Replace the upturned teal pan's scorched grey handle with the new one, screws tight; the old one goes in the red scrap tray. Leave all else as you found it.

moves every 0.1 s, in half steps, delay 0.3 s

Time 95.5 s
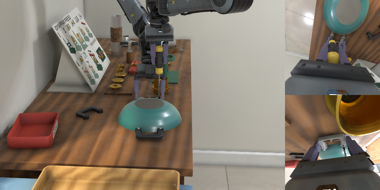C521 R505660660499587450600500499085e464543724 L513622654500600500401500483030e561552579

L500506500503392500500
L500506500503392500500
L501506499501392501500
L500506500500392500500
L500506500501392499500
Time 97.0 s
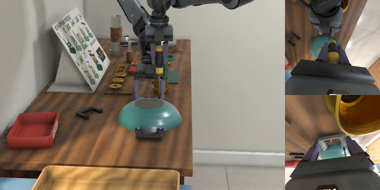C521 R505660660499587450600500499085e464543724 L513622655501600499600499507030e569551603

L500490497500562500500
L499496501500594500500e451522422
L500500500500606500500e445520401
L500500494499608499500
L503500500500608497500
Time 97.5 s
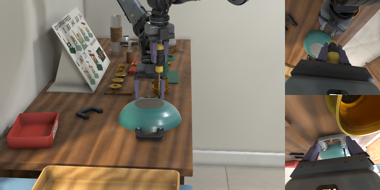C521 R505660660499587450600500499085e464543724 L513621655499600500597501526030e572549607

L501500501501608499500
L500498500501608499500
L500498500501608499500
L499500501501608499500
L500500500500608500500
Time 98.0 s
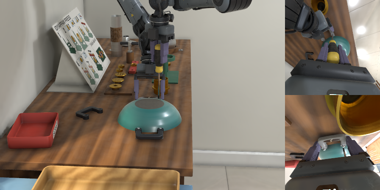C521 R505660661499587450600500499085e464543724 L513621655500600499572500430030e562552588

L500500500501608501500
L500500500501608499500
L500498500501606499500
L500498500500606500500
L500500500500608500500
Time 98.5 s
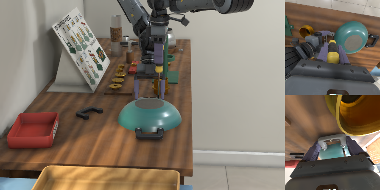C521 R505660660499587450600500499085e464543724 L513621654499600500475500403030e562552581

L500500500500608500500
L500500500500608500500
L499500499500608500500
L497500500500606500500
L500500500500608500500
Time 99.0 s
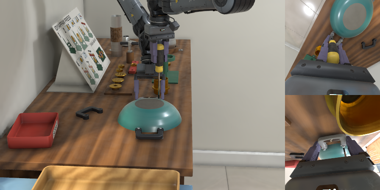C521 R505660660499587450600500499085e464543724 L513621655500600500404500472030e562552579

L500500500499608499500
L500500500499600499500
L500500500501562499500
L500500500
hold
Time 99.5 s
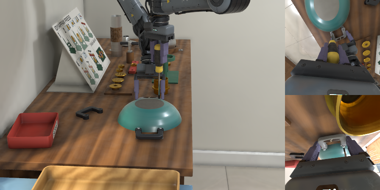C521 R505660660499587450600500499085e464543724 L513621654500600500428500569030e558552580

hold
L500500500499500501500
L499502499499502501500
L499508499499516501500
L500512500500520500500
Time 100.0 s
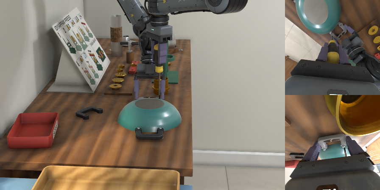C521 R505660660499587450600500499085e464543724 L513621654500600500449500586030e557552581

L500508500500476500500
L501504499500424500500
L503504497500402500500
L503504497500396500500
L504504499500396500500
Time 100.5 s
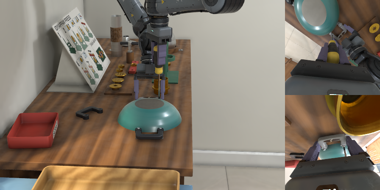C521 R505660660499587450600500499085e464543724 L513622654500600499449500586030e555552580

L501504499501394499500
L501504499501394499500
L503504500501394499500
L503506500501396499500
L504506502500396500500
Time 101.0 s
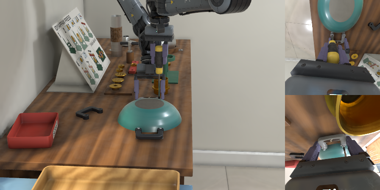C521 R505660660499587450600500499085e464543724 L513622654500600499400500507030e560552579

L503506503500394500500
L501504501503394500500
L500506500503396500500
L501506501501396501500
L501506501500396500500e513500531
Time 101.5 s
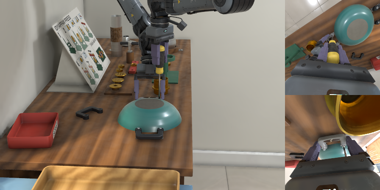C521 R505660660499587450600500499085e464543724 L514622654500600499439499420030e562552580

L500506500501396499500
L501506501501394501500
L501504501501394501500
L501504501501396501500
L500504503501396501500
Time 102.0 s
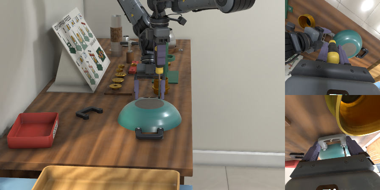C521 R505660660499587450600500499085e464543724 L514622654501600500533500405030e564552587

L499504501501394501500
L499504501501394501500
L499504501501394501500e549482569
L500504500501396501500
L499504499501396501500
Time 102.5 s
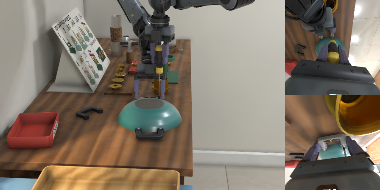C521 R505660660499587450600500499085e464543724 L514622655500600500597500476030e568551599

L499504499501402501500e537472559
L500504497500438500500
hold
hold
L501504499499498501500
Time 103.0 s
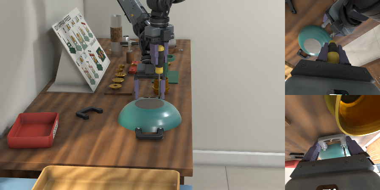C521 R505660660499587450600500499085e464543724 L513622655500600501575500566030e578545617

hold
hold
hold
L500504500e489512471
Le476524446
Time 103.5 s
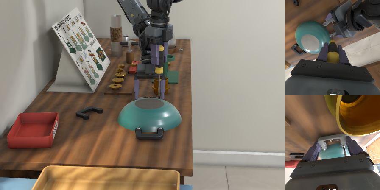C521 R505660660499587450600500499085e464543724 L513622655500600501568500573030e579544619

Le472526436
Le472522438
Le473516443
R500500500500500500510 Le476514446
L500496497e472512450
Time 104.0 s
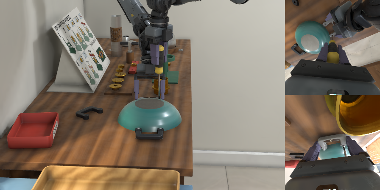C521 R505660660499587450600500499085e464543724 L513622655500600501568500573030e574548610

L500484497e460510452
L500476500500504500500e457508458
L499480499500510500500e461504465
L500478500500518500500e463502464
L501470501500526500500e456500456
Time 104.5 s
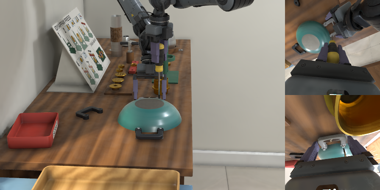C521 R505660660499587450600500499094e464543724 L513620655499600500569500573030e565552595

R500496500 L500462497500532500500
R500486500 L500462494500536500500
R497476500 L503470486501536501500
R497468500501502499460 L508480473500534506500
R499472496506500500460 L511492459500532508500
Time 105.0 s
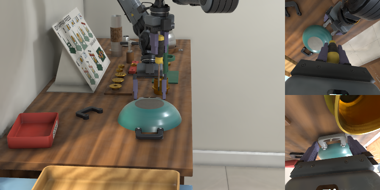C521 R505659660499587450600500499094e464543724 L513612654499600500583501555030e552552584

R494482494511500500460 L511498451503532511500
R493492493516500499500e479496490 L513500447502532514500
R490498493517500500500e481498485 L513500444501532516500
R488500490518500499460e486498485 L510500444501534513500
R490500493520500498460e489498486 L513500447501532513500
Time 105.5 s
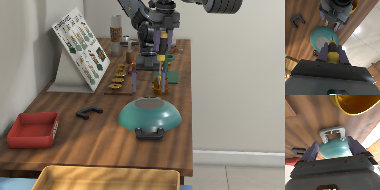C521 R504652660499589455600500498089e460540727 L516608645491600503596508526030e553550570

R490500493520500501470 L515500449501530513500
R486500491520500501500 L511500448501530513500
R489500491518500499500 L513500441501530516500e582442444
R490500493518500499500 L517500431501528518500e564430428
R490500493518500499500 L520498423502522520500e549420421
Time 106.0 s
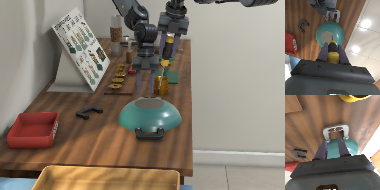C521 R501652658499596472600500498029e456539723 L519608630480598508598520495030e573543555

R490500493518500499500 L521498417504520521500
R490500493518500499500 L521498411502520523500
R489498491520500501500 L524498406501520524500
R492498494517500500500 L519498418501518521500
R494498497511500500500 L513498444502512514500
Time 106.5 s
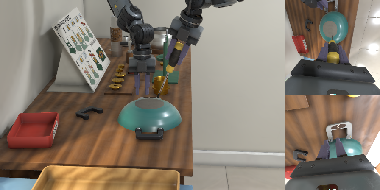C521 R498652656500599489600500498024e456541719 L524608609465592516589538473030e589523536

R494500503 L506500472503506509500
R497500500 L502500490
hold
hold
R500502500
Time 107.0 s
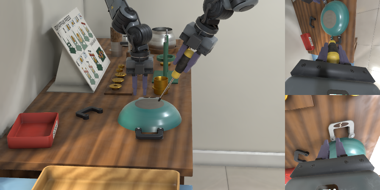C521 R496652655500600500600500498024e459543716 L528608593455586522579550464030e594504525

R500508500501500499500
R500516500
R500522500
R500524500
R501520499
R500512500
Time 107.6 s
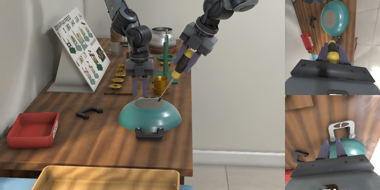C521 R496654654500600500600500498024e460544715 L528608593455586522579550464030e594504525

R499506501
hold
hold
R501500499500500500476
hold
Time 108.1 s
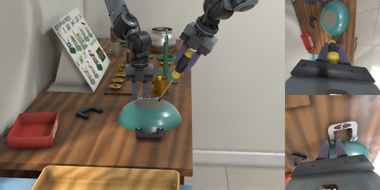C521 R496658655500600500600500498024e461545713 L528608593455586522579550464030e594504525

hold
hold
hold
hold
R500498500
R500492500
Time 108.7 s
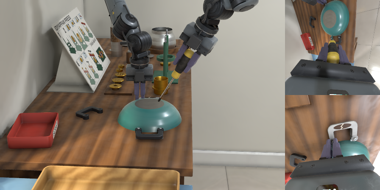C521 R496658654500600500600500498008e461545713 L528608593455587522579550464030e594504525

R500488500
R499492501
hold
hold
hold
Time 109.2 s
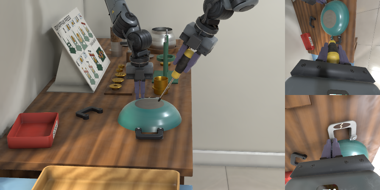C521 R496656654500600500600500498008e461545714 L528608593455586522579550464030e594504525

R500488500
R499478499
R486480491
R471486481e487496493
R446486466e482496484
R423482451e481496477
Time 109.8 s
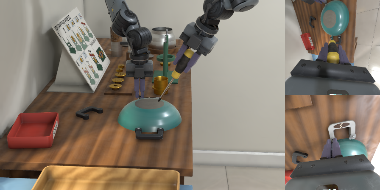C521 R496654654500600500600500498008e460544715 L528608593455586522579550464030e594504525

R414486447e481498468
R410494442e481498457
R408500441e482496449
R408504441e480494441
R411512444
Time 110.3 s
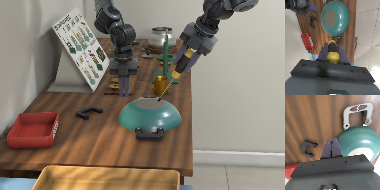C521 R480650644500600500600500498008e456543711 L528608593455586522579550464030e594504525

R416516450
R439514462
R460510475
R482506490
hold
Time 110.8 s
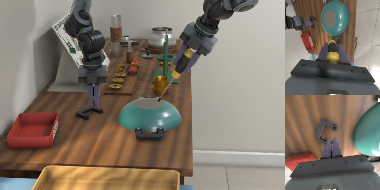C521 R455652629501600500600499498008e451541695 L528608593455587522579550464030e594504525

hold
R500500500
hold
R500504500
R500510500
R500516500
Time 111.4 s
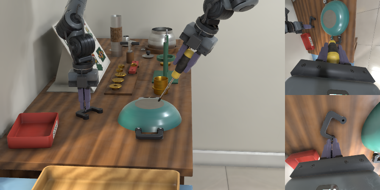C521 R450653626500600500600500498008e450541690 L528608593455587522579550464030e594504525

R501518499
R501520499
R500520500
R499514501
R500506500
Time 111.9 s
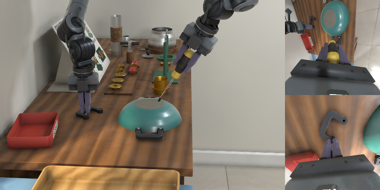C521 R450657625500600500600500498008e452541688 L528608593455587522579550464030e594504525

hold
hold
hold
R499500501500500500512
hold
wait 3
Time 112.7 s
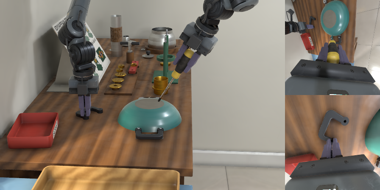C521 R450660626500600500600500498008e453542686 L528608593455587522579550464030e594504525

hold
R500496500
R500486500
R506478503500500500504
R518476508
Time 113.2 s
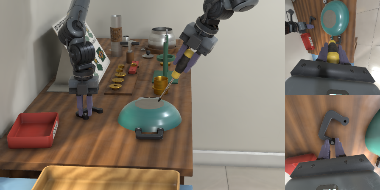C521 R450659626500600500600500498020e453542686 L528608593455587522579550464030e594504525

R536472515
R555460523
R567460530e501502554
R575468536e507504548
R585480538e517508544
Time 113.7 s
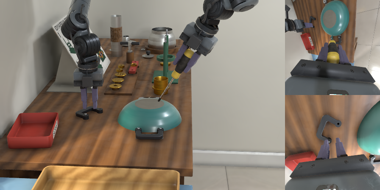C521 R455652628500600500600500498024e452542692 L528608593455586522579550464030e594504525

R595494542e524510540
R599500544e526508536
R598500545e525508532
R596504544e523506525
R592508542e521506516
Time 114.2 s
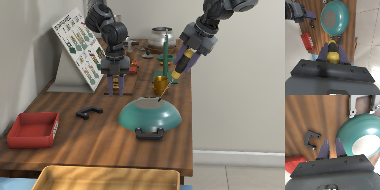C521 R478646638500600500600500498024e455543706 L528608593455587522579550464030e594504524

R585514538
R582520538
R568522531
R549516522
R529510513
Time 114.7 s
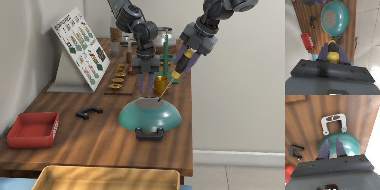C521 R504649650500600500600500498024e461545712 L528608593455587522579550464030e594504525

hold
hold
R499500499
hold
R500504500
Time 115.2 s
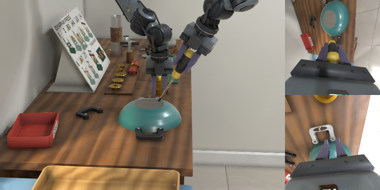C521 R514652654500600500600500498024e465547711 L528608593455587522579550464030e594504525

R500510500
R501518499
R500524500
R500522500
R500516500
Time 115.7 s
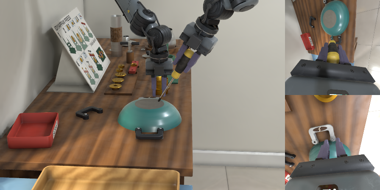C521 R513653654500600500600500498024e465547711 L528608593455587522579550464030e594504525

R501510501
R501504501
hold
R499500499500500500476
hold
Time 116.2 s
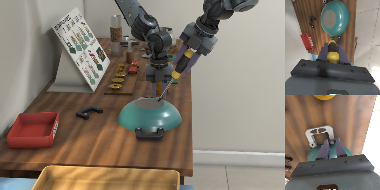C521 R514658654500600500600500498024e467548708 L528608593455587522579550464030e594504525

R500500500
hold
hold
hold
hold
R500494500
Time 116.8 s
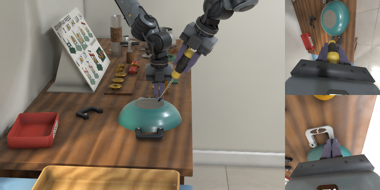C521 R514658654500600500600500498008e467548708 L528608593455587522579550464030e594504525

R500488500
R499490501
Re493500496
hold
R500500497
hold
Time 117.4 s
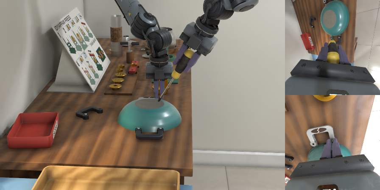C521 R514656654500600500600500498008e467548709 L528608593455586522579550464030e594504525

hold
hold
R503500500
hold
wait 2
R499490501
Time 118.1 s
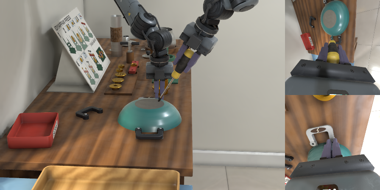C521 R514656654500600500600500498008e466548708 L528608593455587522579550464030e594504524

R497478500
R486480497
R472488491
R449486485
R428484480
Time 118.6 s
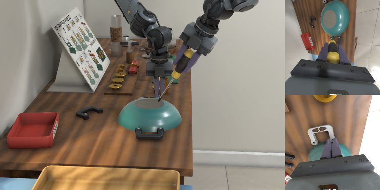C521 R513653654500600500600500498008e465547710 L528608593455586522579550464030e594504524

R417486477
R414492477e473488498
R416496475e472488491
R417500477e476490489
R417504477e478492485
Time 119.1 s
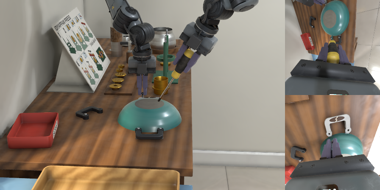C521 R496650649500600500600500498008e460545713 L528608593455586522579550464030e594504524

R414508477e477492478
R414512474
R420516477
R442514483
R462508489
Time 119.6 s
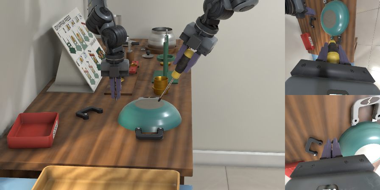C521 R472651643500600500600500498008e453542709 L528608593455586522579550464030e594504525

R483504497
hold
hold
R499510499
R497518497
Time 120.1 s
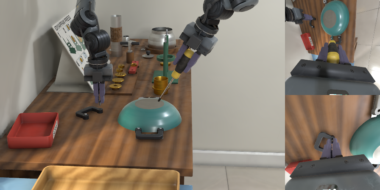C521 R461653639500600500600500498008e450541704 L528608593455586522579550464030e594504525

R497520497499502501500
R499520499
R501520501
R500518500
R500510500
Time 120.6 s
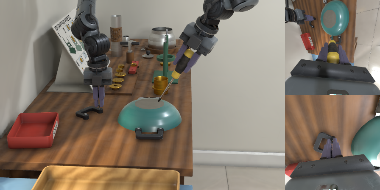C521 R460657639500600500600500498008e451542702 L528608593455587522579550464030e594504525

hold
hold
R501502501500500500512
hold
hold
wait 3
